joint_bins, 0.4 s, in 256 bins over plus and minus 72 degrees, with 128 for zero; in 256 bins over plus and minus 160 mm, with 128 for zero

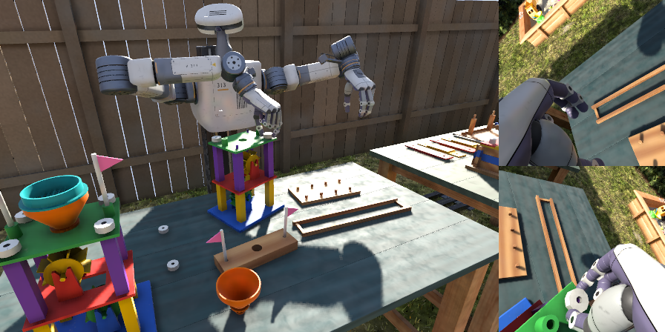R joints 108 36 -93 117 82 -62 44, 475 -12 271, 0 0 -100, 72 69 0, 12, tips 14 28 124, 15 65 125, 6 44 69, -9 40 61, -20 39 55. L joints 123 77 -102 124 81 -78 48, 480 320 302, 0 0 -100, -100 0 0, 60, tips 15 -9 124, 24 -84 125, 6 -84 125, -10 -40 66, -22 -40 59. Torso joints 590. Base. Camera 1243 -389 529, -85 34 -40, 39 92 -4

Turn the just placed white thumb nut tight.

140 104 120 125 123 85 217 0 128 128 128 128 128 128 128 128 124 128 129 125 127 129 126 128 128 128 128 128 128 128 159 128 128 128 128 128 128 128 128 128 128 128 128 128 128 128 127 128 128 128
